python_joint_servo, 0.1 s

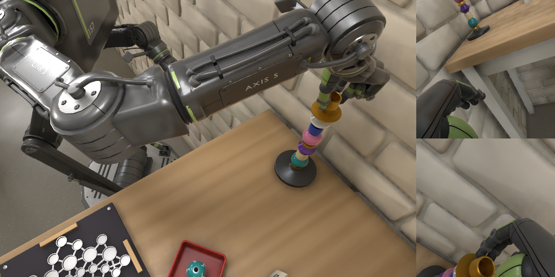R joints 104 40 -86 64 104 -72 -16, 620 -237 1165, -1 -1 -100, 77 64 -2, 23, tips 14 27 124, 24 65 125, 6 65 125, -10 40 61, -21 40 55. L joints -25 3 -31 136 -1 -60 1, 288 -8 862, 16 -28 -95, -87 41 -27, 96, tips 15 12 123, 21 -106 124, 4 -106 125, -13 -107 122, -28 -104 102. Torso joints 457. Base. Camera 434 -613 1553, -6 56 -83, 99 11 1
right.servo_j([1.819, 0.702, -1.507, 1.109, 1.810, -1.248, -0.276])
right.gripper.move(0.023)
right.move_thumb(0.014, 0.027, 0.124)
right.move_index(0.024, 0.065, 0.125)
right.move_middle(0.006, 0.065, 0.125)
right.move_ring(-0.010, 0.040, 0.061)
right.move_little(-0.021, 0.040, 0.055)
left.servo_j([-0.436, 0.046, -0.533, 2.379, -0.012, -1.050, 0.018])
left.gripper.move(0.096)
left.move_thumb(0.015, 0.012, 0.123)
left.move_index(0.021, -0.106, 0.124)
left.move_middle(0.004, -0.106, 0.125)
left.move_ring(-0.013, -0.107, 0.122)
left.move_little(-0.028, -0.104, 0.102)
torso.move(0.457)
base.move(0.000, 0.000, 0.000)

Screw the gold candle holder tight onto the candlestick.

right.servo_j([1.917, 0.731, -1.661, 1.301, 1.578, -1.177, 0.330])
right.gripper.move(0.008)
right.move_thumb(0.016, 0.038, 0.122)
right.move_index(0.023, 0.060, 0.124)
right.move_middle(0.006, 0.061, 0.124)
right.move_ring(-0.010, 0.040, 0.059)
left.servo_j([-0.433, 0.046, -0.532, 2.382, -0.011, -1.056, 0.018])
torso.move(0.456)
